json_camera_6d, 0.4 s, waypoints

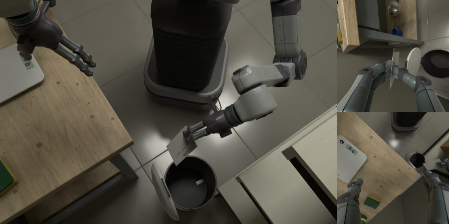R -248 -114 617, 0 35 94, 98 19 -7, 126, tips 0 -75 146, 12 74 147, -12 74 147. L 65 78 838, -71 43 56, 62 1 78, 0, tips 0 6 143, 12 -4 146, -12 -4 146. Camera 1654, 0 -35 -94
{"right": {"position": [-0.248, -0.114, 0.617], "rotation": [0.201, -0.917, 0.344, 0.980, 0.187, -0.074], "gripper": 0.126, "thumb": [0.000, -0.075, 0.146], "index": [0.012, 0.074, 0.147], "middle": [-0.012, 0.074, 0.147]}, "left": {"position": [0.065, 0.078, 0.838], "rotation": [-0.331, -0.904, 0.272, 0.622, 0.008, 0.783], "gripper": 0.000, "thumb": [0.000, 0.006, 0.143], "index": [0.012, -0.004, 0.146], "middle": [-0.012, -0.004, 0.146]}}

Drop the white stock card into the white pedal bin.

{"right": {"position": [-0.248, -0.115, 0.617], "rotation": [0.201, -0.917, 0.345, 0.980, 0.187, -0.073], "gripper": 0.126, "thumb": [0.000, -0.075, 0.146], "index": [0.012, 0.074, 0.147], "middle": [-0.012, 0.074, 0.147]}, "left": {"position": [0.104, 0.148, 0.965], "rotation": [-0.396, -0.874, 0.282, 0.666, -0.062, 0.743], "gripper": 0.000, "thumb": [0.000, -0.015, 0.130], "index": [0.012, 0.020, 0.131], "middle": [-0.012, 0.019, 0.132]}}
